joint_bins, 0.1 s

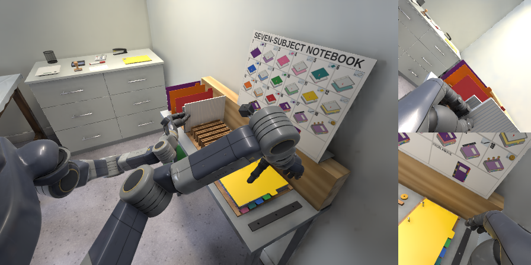R joints -39 104 58 60 -66 -98 -11, 612 -82 180, -9 20 -97, 99 -4 -10, 96, tips 15 -12 123, 21 106 124, 4 106 125, -13 107 122, -28 104 102. L joints 49 52 -68 105 -38 -92 153, 579 384 124, 96 28 0, 28 -96 -1, 0, tips 15 -38 125, 21 -52 126, 4 -53 125, -12 -54 121, -28 -52 109. Torso joints 337. Base. Camera 277 -320 594, 37 71 -60, 88 -47 -1

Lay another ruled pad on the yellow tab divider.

128 128 128 128 128 128 128 255 128 128 128 128 128 128 128 128 128 128 128 128 128 128 128 130 136 131 133 133 131 119 0 128 127 128 127 130 128 128 130 128 128 128 128 128 128 128 128 128 128 128
